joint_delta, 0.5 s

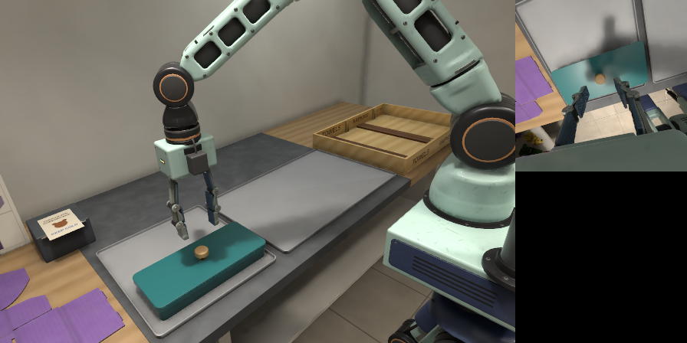R joints -20 35 29 97 -20 53 61, 415 338 138, -1 0 -100, -8 -100 0, 59. Torso joints 401. Base. Camera -110 632 535, 67 -60 -44, -68 -73 -6

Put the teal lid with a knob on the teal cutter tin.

R537397526559551537471500
